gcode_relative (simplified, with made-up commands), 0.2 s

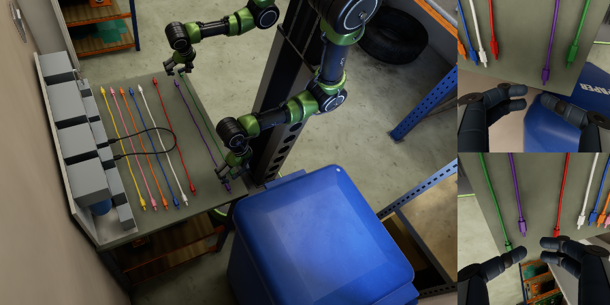R 281 -279 74, 26 -21 -94, 96 1 27, 18, tips 0 -18 129, 12 17 131, -12 16 131. L 288 272 74, 28 20 -94, -96 4 -28, 18, tips 0 18 129, 12 -17 131, -12 -17 130. Base. Camera 640 678 1084, -33 -42 -84, -89 43 14

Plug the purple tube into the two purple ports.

T1 G91 G1 X-0.4 Y-0.8 Z0.4 A-0.3 B-0.3 C-0.6 S17.4
T2 G91 G1 X-0.6 Y0.4 Z-0.5 A-0.3 B0.2 C0.6 S17.8
